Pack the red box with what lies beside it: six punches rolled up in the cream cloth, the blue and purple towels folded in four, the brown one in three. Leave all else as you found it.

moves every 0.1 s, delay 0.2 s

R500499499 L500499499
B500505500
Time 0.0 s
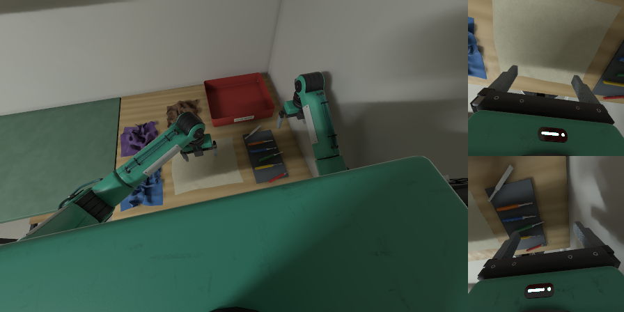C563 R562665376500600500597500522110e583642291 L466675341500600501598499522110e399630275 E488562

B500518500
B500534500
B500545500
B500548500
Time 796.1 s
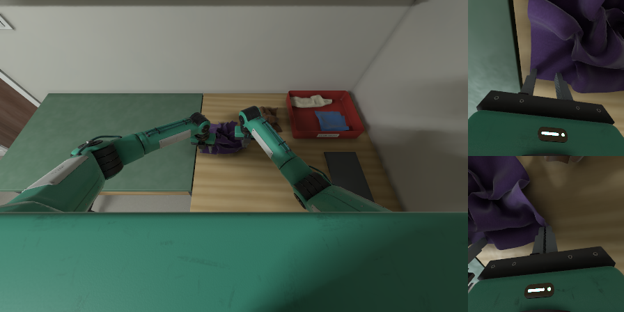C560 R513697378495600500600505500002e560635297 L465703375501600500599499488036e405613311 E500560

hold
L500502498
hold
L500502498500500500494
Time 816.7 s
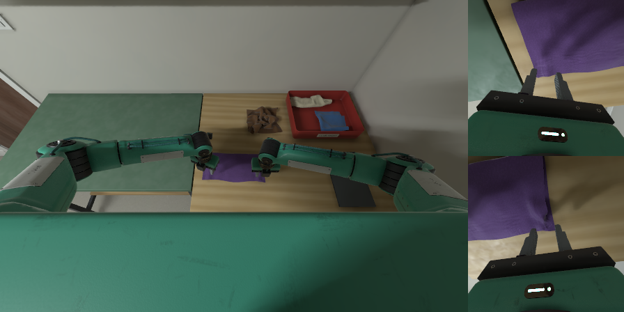C560 R531695337500600502600500500036e613614300 L470693342500600499592500460037e389607308 E500560

R499494499 L502492507500516499500e504490510
R499495499 L502492507499516499500
R498495498501500500500 L502492508499516500500
R498495498 L503493508499517500500
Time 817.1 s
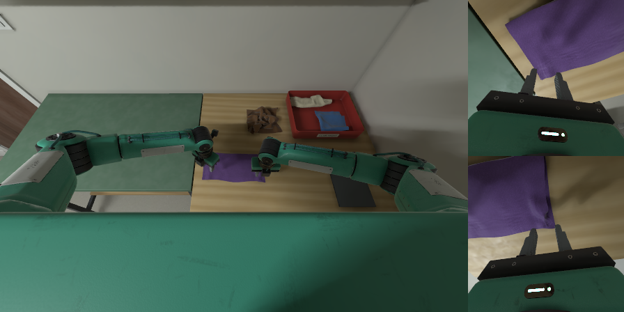C560 R531692336500600503600500500036e614613300 L471689345500600498580499440037e390603311 E500560

R498495498501500500504 L503494508499517499504
R497496499 L503494508499517499500
R496497499501500500504 L504494508499517499503
R496497499 L504495508500517499500
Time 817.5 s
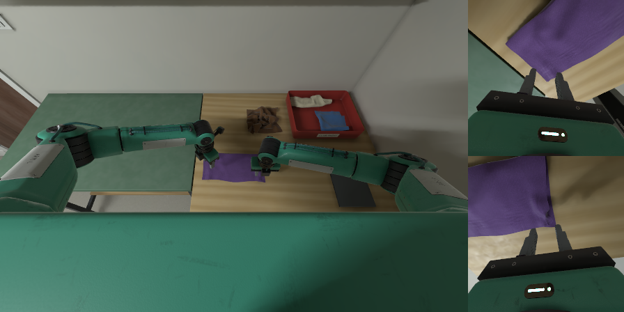C560 R530691336500600504600500500037e614613300 L472687349499600496565498424039e392600314 E500560

R496497498501500500504 L504496508500517499504
R496497498 L505496509499517499500
R496498499501500500504 L505496509499517499504
R495498499 L506497508499517499500e511493509
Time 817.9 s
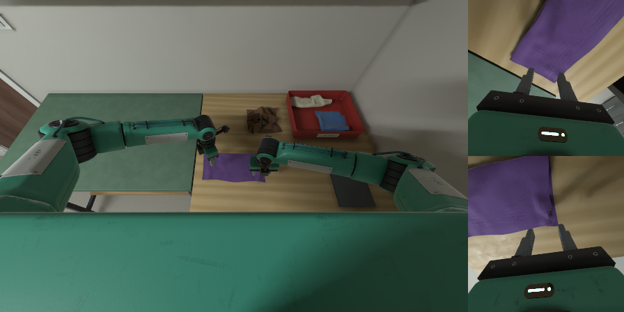C560 R529689336500600505600500500048e613613301 L474685353500600495540496409048e395598317 E500560

R494498499501500500504 L506497508500517499504
R493498499 L507497507500517499500
R493499499501500500503 L507499506499518499504
R492499499 L507499507499518499500
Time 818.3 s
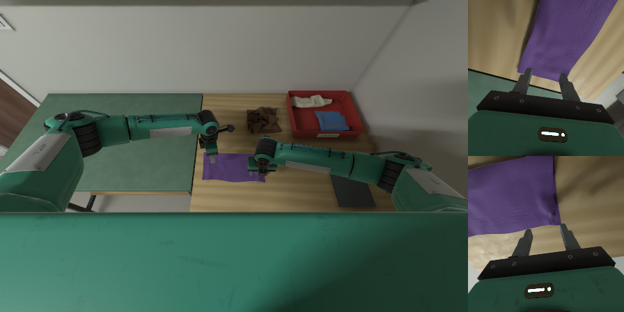C560 R526689336500600506600500500056e612614301 L476684357500600494516494401056e399595320 E500560

R492500499500500500504 L506499507500517499504
R491500500501500500500 L507499506500517499500
R491500500501500500504 L507499505499517499504
R490500500 L508500504499517498500
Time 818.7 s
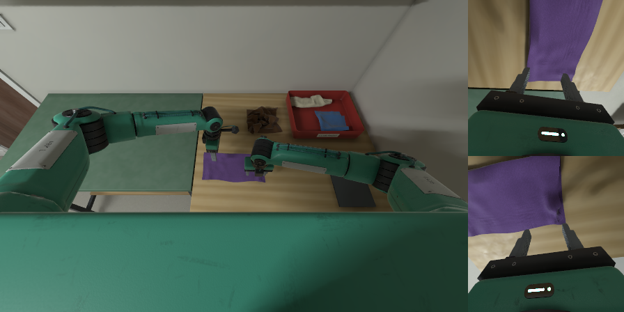C560 R523689336500600507600500500063e609615302 L479684360500600493490493401064e403595322 E500560

R490500500501500500504 L509501504499517498503
R490500500e490500506 L508501504500517499500
R489501499501500500503 L508501504500517499504
R489500500 L509502503499517498500
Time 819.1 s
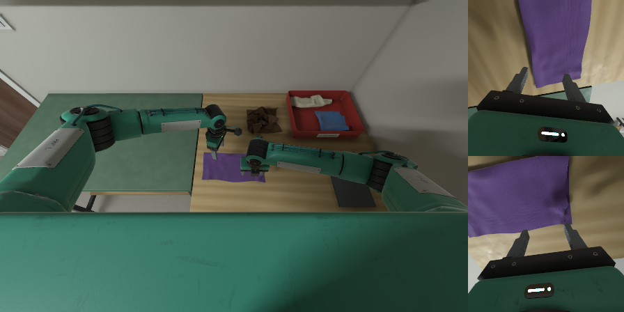C560 R519689336500600508600500500071e606616303 L483684363500600492465492407071e407594324 E500560

R489501500501500500504 L509502502499517498504e514499505
R489501500 L509502502500517498500
R489502500501500500504 L508502502500517498503
R489502500 L508503501499517498500
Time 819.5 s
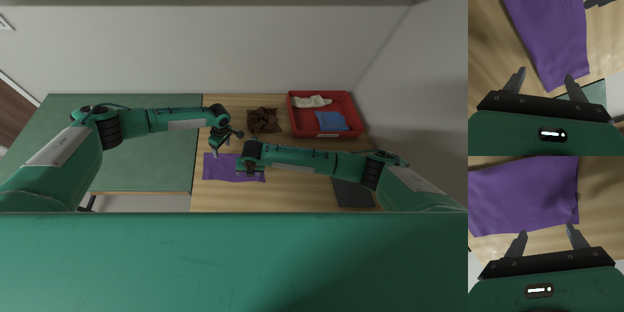C560 R515690336500600509600500500078e602617305 L487685364500600491442492419079e412594326 E500560

R488502500501500500503 L508503501499516499503
R489502500 L508503500500516499500
R489502500 L508504499500516498500
R489502500501500500500 L508504499499516498500
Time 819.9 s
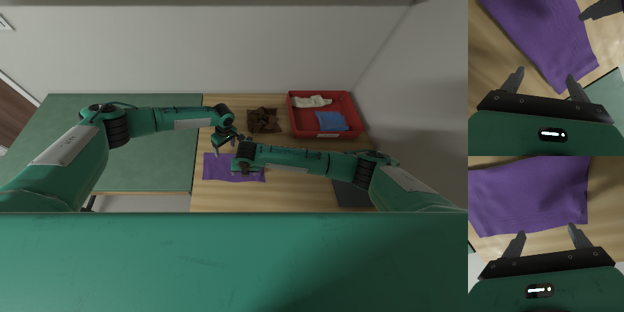C560 R510691337500599510600500500085e597619306 L490687365500599490425493434085e417595327 E500560

R490502500 L507504499499516498500
R491502500 L508504499499515498500
R491502500501500500500 L507505499500515498500
R492503500 L506504498500515498500e511501502
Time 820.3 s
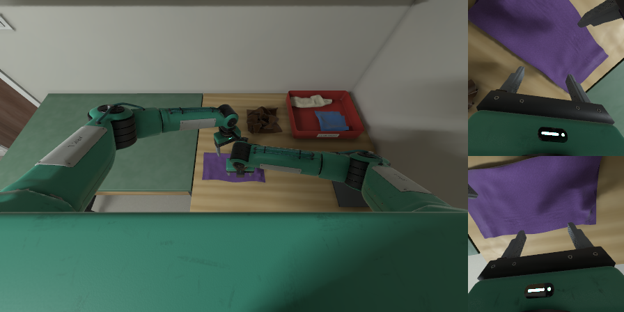C560 R505692337500599511600500500085e593620307 L494689365500599489410495456085e421596327 E500560

R493503499 L506504498500515498500
R494503499 L505504499500514498500
R494503499501500500500 L505505498499514498500
R495502500 L504505498499514499500
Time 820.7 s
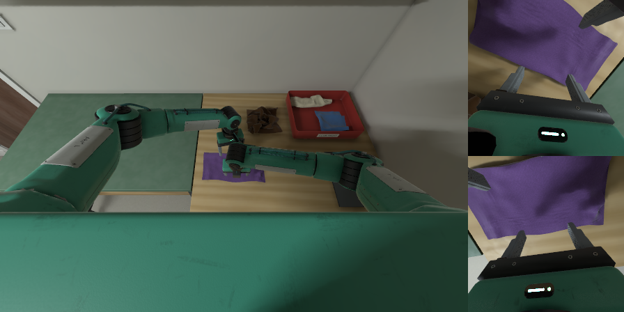C560 R502694338500599512600500500085e590621307 L496691365500599488403497477085e424596327 E500560

R496502500 L504505498500512499500
R498502500501500500500 L504505497500508499500
R499502499 L503504498
R499501499 L502502498
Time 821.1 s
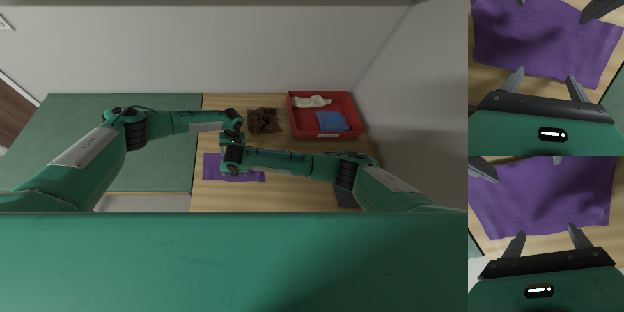C560 R500695338500599513600500499085e588622307 L498694365499599487400499497085e428598327 E500560

hold
hold
hold
R500503499 L499503499
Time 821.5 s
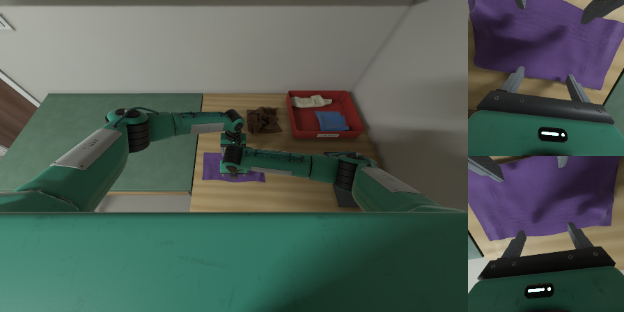C560 R499696338500599514600500499085e587623307 L499695365499599487400499500085e429599327 E500560

R499507499e497500501 L499507499
R498510498 L500510498
R499510498 L500511498
R499510498 L499510499
R499508499 L499508499
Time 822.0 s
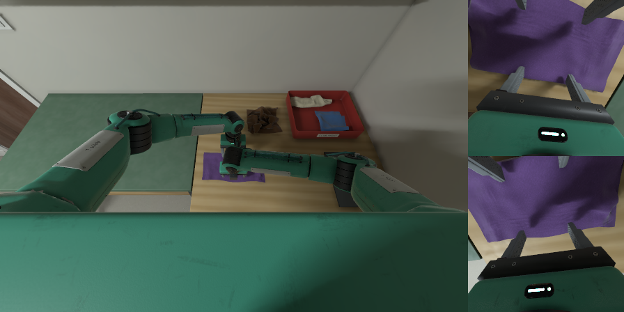C560 R499699338500599514600500499085e586623307 L499698364500599487400500500085e430601326 E500560

R499505498
hold
hold
hold
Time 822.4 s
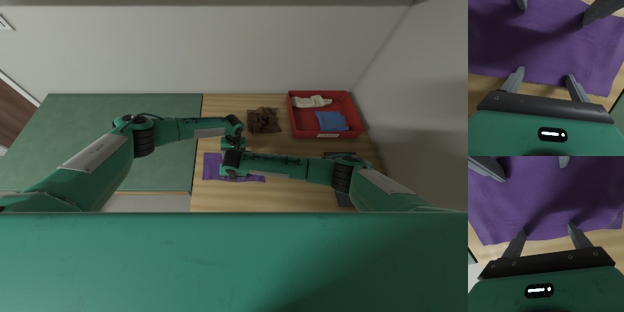C560 R499703337500599514600500499085e585624305 L499702364500599487400500500085e431603325 E500560

hold
hold
L499499500
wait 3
R500500500 L500500499
R500502500 L500502499
R500503500 L500503498
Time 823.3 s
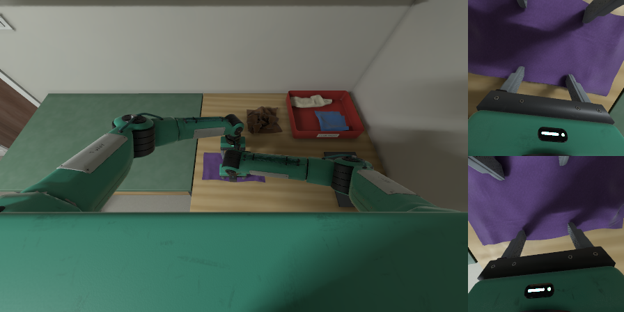C560 R499703337500599514600500499085e585624305 L499702365500599487400500500085e431603325 E500560

R500503499 L500504498
R500503499
R500503500
R500504500500500500492 L499502499499500500492
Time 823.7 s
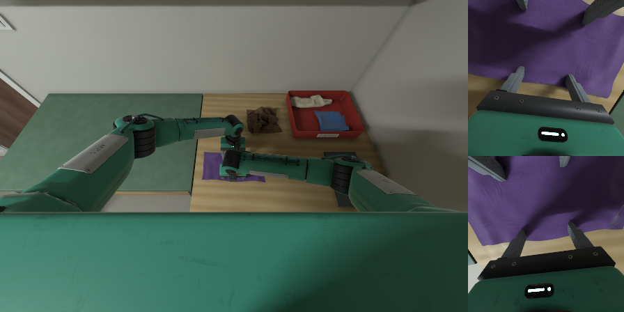C560 R499703338500599514600500500085e585625306 L499702365500599487400500500085e432603325 E500560

L499503499
R501503499
hold
R500503499500500500492 L499503499500500501492
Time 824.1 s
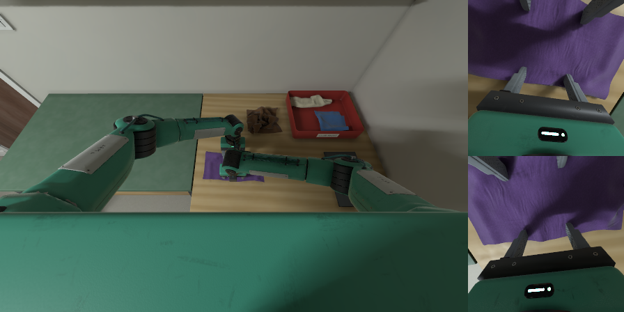C560 R498703338500599514600500500077e585625306 L499703365500599487400500500077e432604325 E500560

hold
L499502499
hold
R501503499500500500492 L499503499500500500493
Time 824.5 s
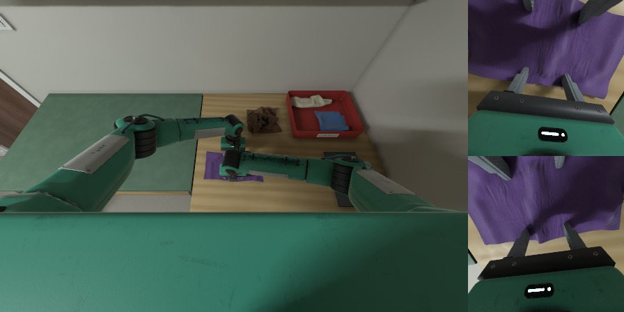C560 R498703338500599514600500500069e585625306 L499703365500599487400500500069e432603325 E500560

hold
hold
hold
R501504499500500499492 L499502499500500501491
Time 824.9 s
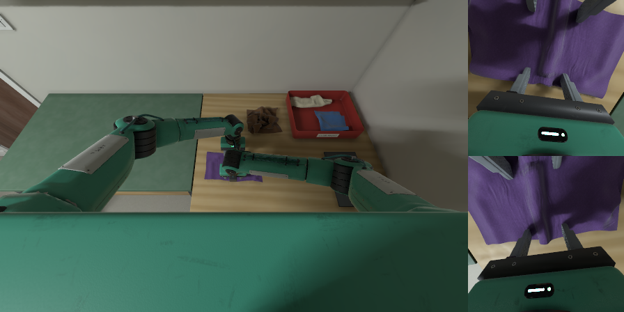C560 R498703338500599514600500500062e585625306 L499702365500599487400500500062e432604325 E500560

hold
R501503499500500500500 L499503498500500500500
hold
R500503499500500500492 L499503498500500500493
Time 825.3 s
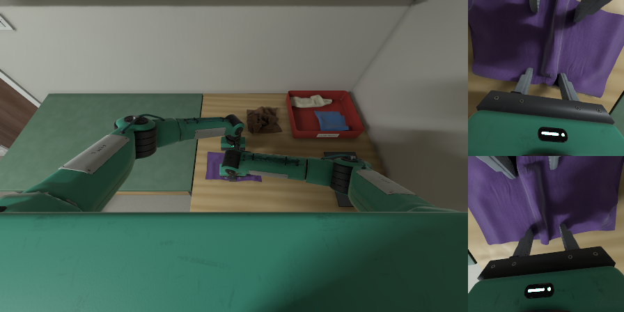C560 R498703338500599514600500500054e584625306 L499702365499599487400499500053e432603325 E500560

hold
hold
hold
R501504499500500500492 L500503499500500500492
hold
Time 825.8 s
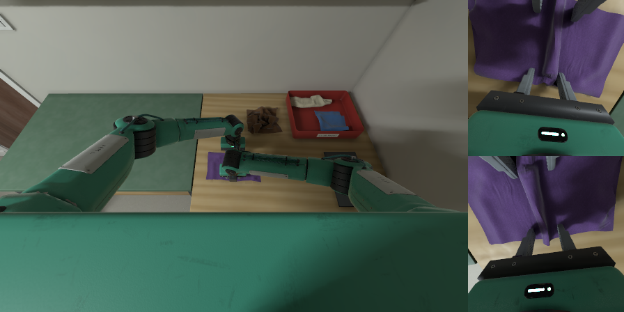C560 R498703338500599514600500500046e585625306 L499702365500599487400500500046e432603325 E500560

R501503499
hold
R501503499500500499492 L499502498500500500492
hold
hold
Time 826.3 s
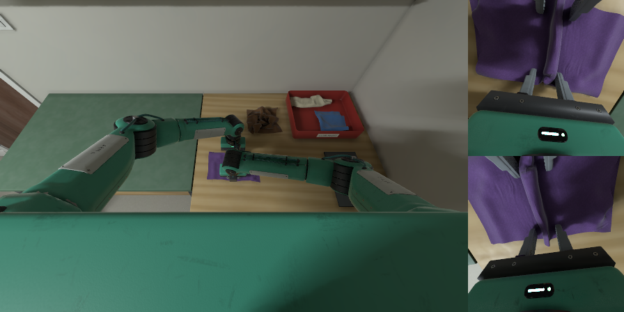C560 R498703338500599514600500500038e585625306 L499702365500599487400500500039e432603325 E500560

R501504498 L499503498
R501504498500500500493 L500503499499500500492
hold
L499503499
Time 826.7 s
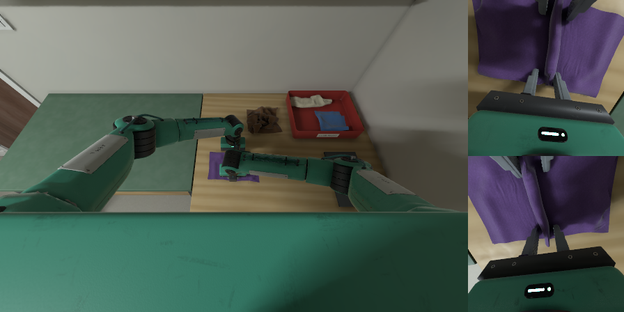C560 R498703338500599514600500500030e585625306 L499703365500599487400500500031e432603325 E500560

hold
R501504499499500500490 L499503499500500501492
R501503499499500500490
hold
